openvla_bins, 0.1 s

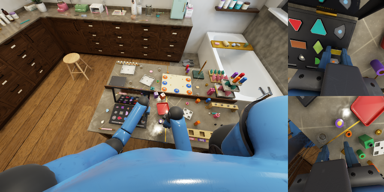R 162 194 743, -1 47 88, 54 -74 40, 42. L -1 159 882, 0 54 84, 99 12 -8, 28. Base. Camera 864, 0 -54 -84

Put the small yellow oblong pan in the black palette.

128 128 128 128 128 128 113 128 129 129 128 128 128 64 128 128 128
